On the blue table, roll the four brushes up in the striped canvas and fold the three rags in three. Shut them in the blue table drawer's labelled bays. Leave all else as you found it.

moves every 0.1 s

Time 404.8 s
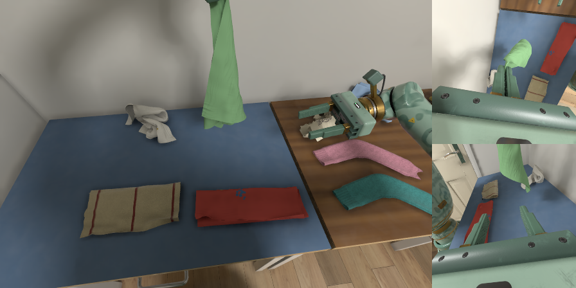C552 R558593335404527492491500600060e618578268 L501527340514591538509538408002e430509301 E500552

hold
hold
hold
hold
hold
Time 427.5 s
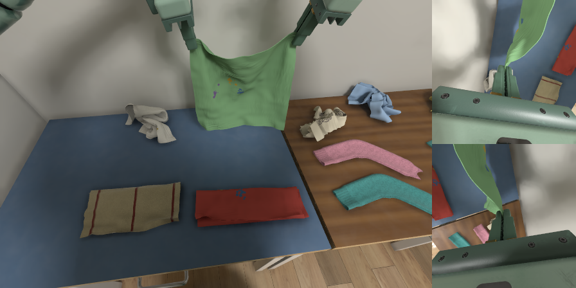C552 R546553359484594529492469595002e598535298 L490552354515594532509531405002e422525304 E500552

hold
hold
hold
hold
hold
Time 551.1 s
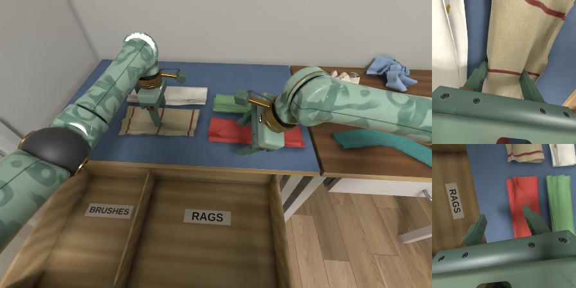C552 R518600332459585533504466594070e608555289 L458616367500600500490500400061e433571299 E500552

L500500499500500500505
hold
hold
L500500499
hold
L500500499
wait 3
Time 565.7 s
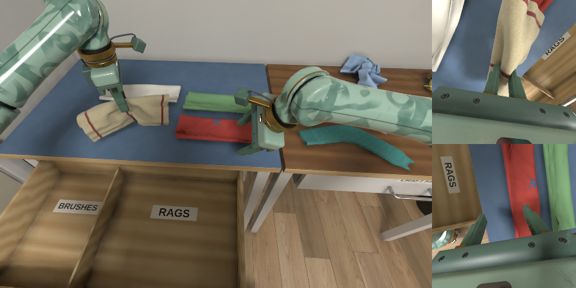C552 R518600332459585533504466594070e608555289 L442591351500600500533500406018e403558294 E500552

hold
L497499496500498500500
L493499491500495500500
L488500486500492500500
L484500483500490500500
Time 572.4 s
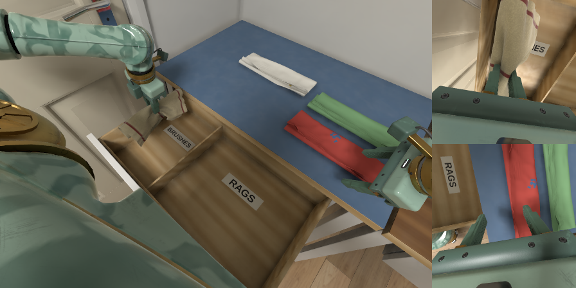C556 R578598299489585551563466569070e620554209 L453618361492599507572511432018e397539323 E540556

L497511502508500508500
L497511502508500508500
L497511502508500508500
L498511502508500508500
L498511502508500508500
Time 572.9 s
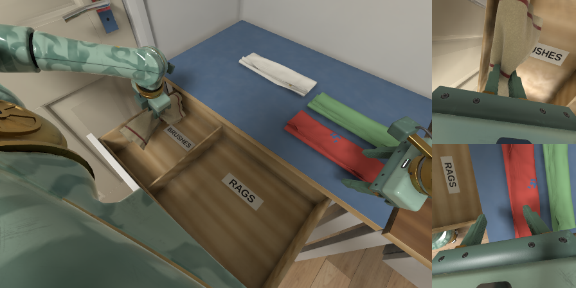C556 R578598299489585551563466569070e620554209 L451625362478595522569531435018e400545326 E540556

L498511501506500507500
L499512501505500505500
L499513501503500503500
L500513499501500502500
L502512497
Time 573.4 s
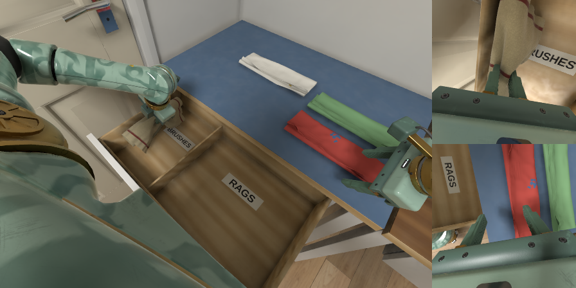C556 R578598299489585551563466569070e620554209 L451632363470591529566542437018e404552328 E540556

L505511495500500499500
L508509492499500498500
L510506490498500497500
L510505489497500497500
L510505490497500497500
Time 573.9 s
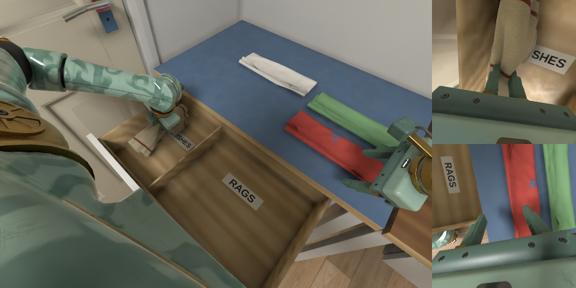C556 R578598299489585551563466569070e620554209 L455637358473593526567538436018e406555329 E540556

L509505492498500498500
L507503494499500498500
L503501496499500499500
hold
hold
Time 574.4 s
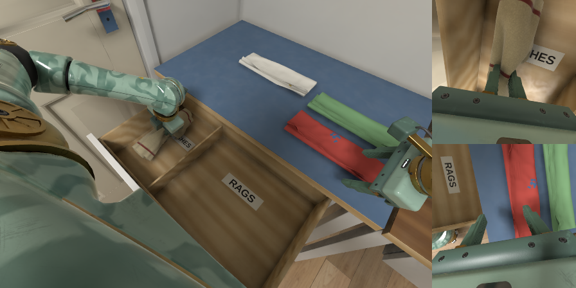C556 R578598299489585551563466569070e620554209 L458638356475594524568534435018e407556329 E540556

L500499500
hold
hold
L502500498
L504502496499500499500
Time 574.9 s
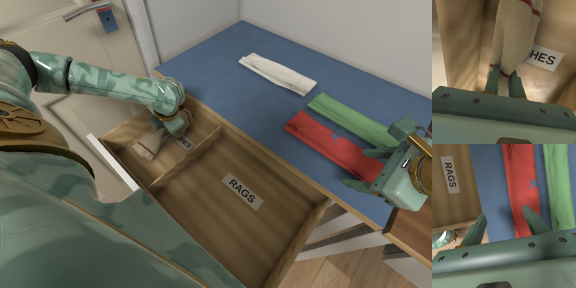C556 R578598299489585551563466569070e620554209 L458638356475594524568534435018e407557329 E540556

L505503494498500498500
L506503493497499497500
L508504493497499497500
L508504493497500497500
L508504492498500497500
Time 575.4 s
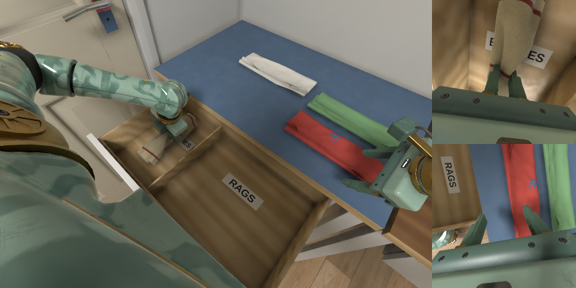C556 R578598299489585551563466569070e620554209 L462641352480596519570528434018e408558329 E540556

L507503492498500498500
L507503493498500498500
L508504493498500498500
L508504493499500498500
L507503493499500498500
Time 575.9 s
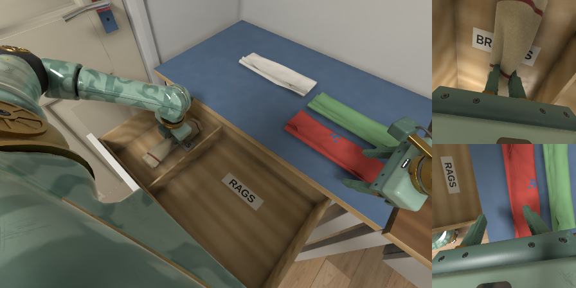C556 R578598299489585551563466569070e620554209 L466643348483597516571523433018e409560330 E540556

L506502494
L504501495499500499500
hold
hold
L500499500
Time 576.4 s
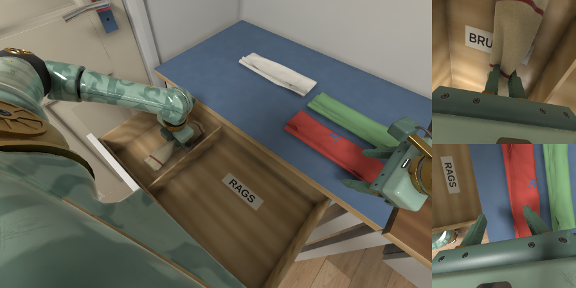C556 R578598299489585551563466569070e620554209 L468644346485598514571521433018e410561330 E540556

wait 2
L500500499
L501501499
hold
L500500499
L500500499
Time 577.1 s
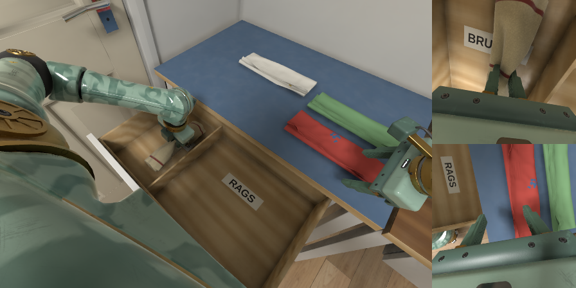C556 R578598299489585551563466569070e620554209 L468644346485598514571521433018e410562330 E540556

L500501499
L501501499
hold
L500500499
L500501499
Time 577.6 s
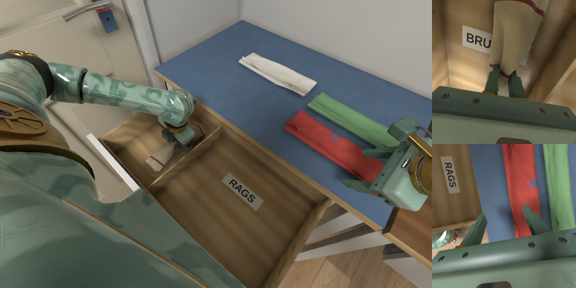C556 R578598299489585551563466569070e620554209 L469645346485598514571521433018e410562330 E540556

hold
L500501499
L501501499
hold
L500500499
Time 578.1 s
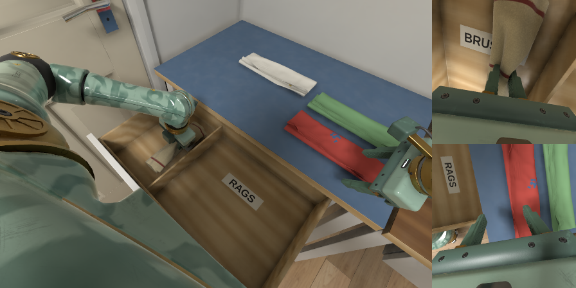C556 R578598299489585551563466569070e620554209 L469646346485598514571521433018e411563330 E540556

L500501499
L501501499
L501501499
L499499500
L499499500
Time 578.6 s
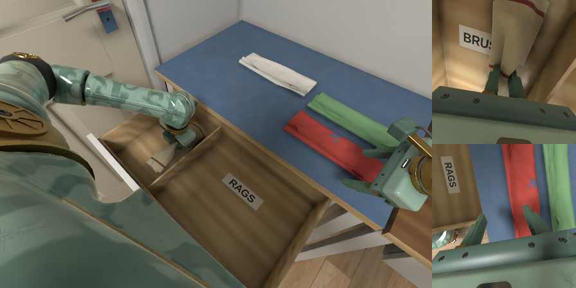C556 R578598299489585551563466569070e620554209 L469646346485598514571521433018e411563330 E540556

hold
hold
hold
hold
L500500500500500500517
hold
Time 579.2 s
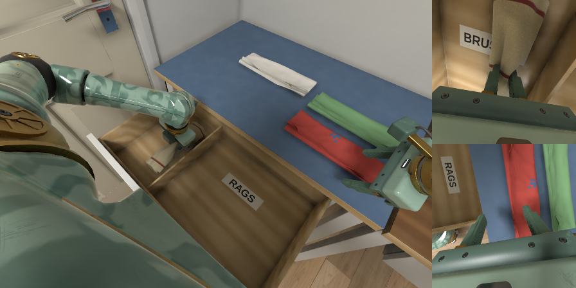C556 R578598299489585551563466569070e620554209 L469646346485598514571521433032e411563330 E540556

hold
hold
hold
hold
L500495499
L501489498
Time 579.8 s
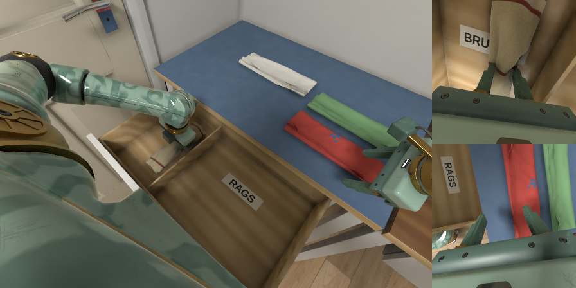C556 R578598299489585551563466569070e620554209 L469645345485598514571521433035e411563330 E540556

L502483497
L502480496500501500500
L501478497499501499500
L501477498498500498500
L500477499498500498500
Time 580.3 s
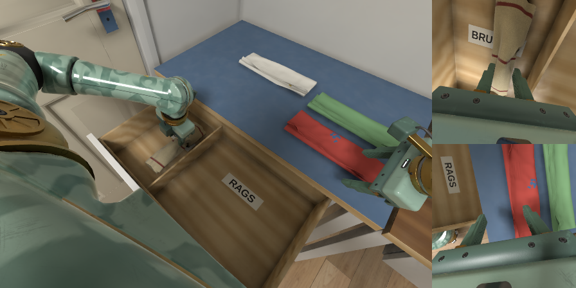C556 R578598299489585551563466569070e620554209 L470634344487598513571518432035e409558330 E540556

L500477499498500498500
L499478499498500498500
L499478498497500498500
L499478498497500498500
L499478499498500498500
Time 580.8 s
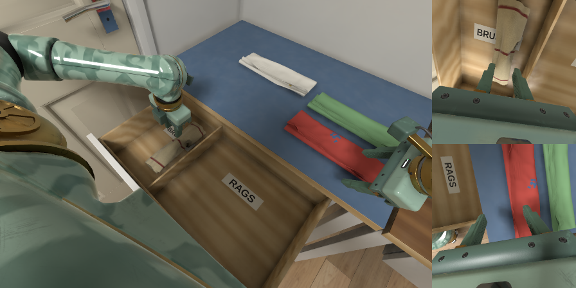C556 R578598299489585551563466569070e620554209 L470623344490599509572513432035e405551329 E540556

L500482499498500498500
L500487499
L500493499
hold
hold
hold
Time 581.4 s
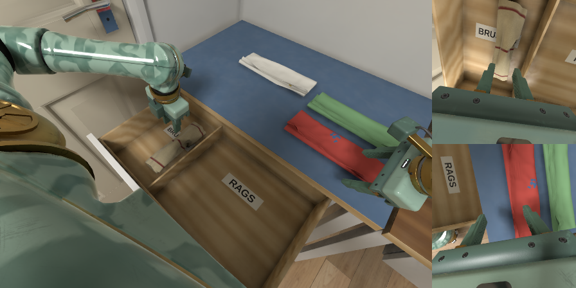C556 R578598299489585551563466569070e620554209 L470617343492599507572511431035e404548329 E540556

E492498
E469494
E436489
E406484
E391482
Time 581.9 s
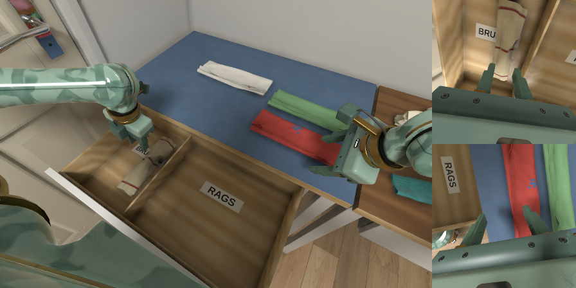C553 R557599317476585547542466584070e622555241 L441618330490599505588511453035e381549298 E524553

E397482
E422487
hold
hold
hold
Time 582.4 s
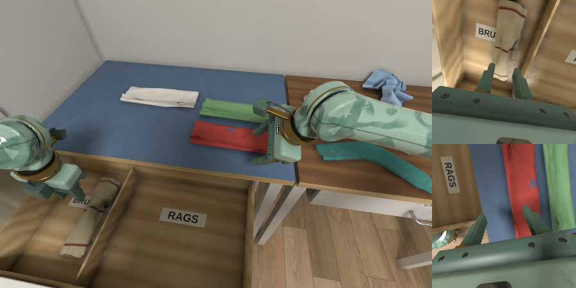C550 R527600329462585536513466593070e613556279 L413619305489599501598511485035e366550255 E505550

hold
hold
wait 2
R501499501499504500466 L502495501501500499500
R503499502498508499500 L505489502501500498500
R505498503497512499500 L508483504502501497500
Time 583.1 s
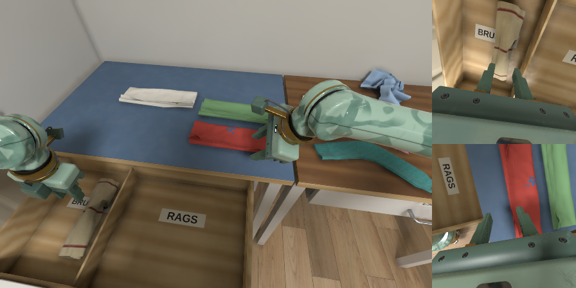C550 R527600330463586537516467593047e612555280 L413618305490599502598510485035e366549254 E505550

R506498505497515499500 L510479505502501496500
R506498505496516498500 L511476506502501496500
R506498505496517498500 L512476506502501496500
R507498506496517498500 L514477508502501496500
R507498505496517499500 L516478509502501496500
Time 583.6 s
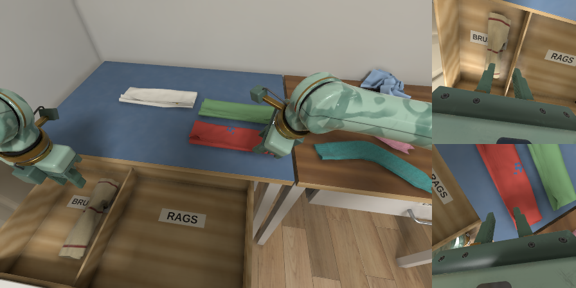C550 R531599333478589539544473586036e609551283 L419605308498600506599503483035e367548256 E505550

R507498505495516499500 L518482512502501496500
R507498505495516500500 L520486514502501497500
R507499505495515501500 L523490517502501497500
R507500504494514502500 L526493519501500497500
R508499505494514502500 L529495521501500498500
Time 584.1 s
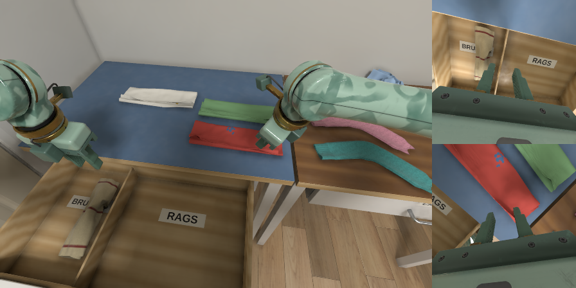C550 R534599336488593535567482572036e606548286 L431598317504600509598498482035e372553267 E505550

R508499505494514502500 L532495523501500498500
R508499505494514503500 L533495524501500497500
R508499505494514503500 L533495524501500497500
R508499505494514502500 L533495524502500498500
R508499505494514502500 L532496524502501498500
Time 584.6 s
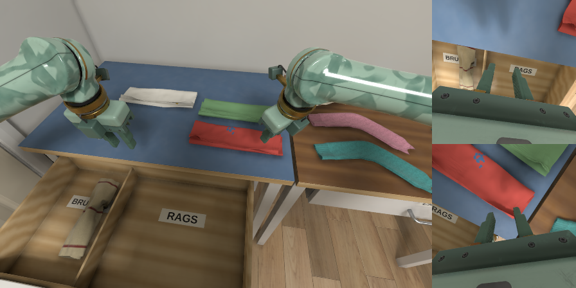C550 R539599339492596527584493553036e605545287 L448596329508599510598494482035e385558285 E505550

R508500505494515502500 L531496524501501497500
R507500505495515503500 L531497523501500497500
R507501505495514503500 L530500522501500498500
R508502505495515504500 L529502522500500498500
R508503505495516505500 L528506521499500497500
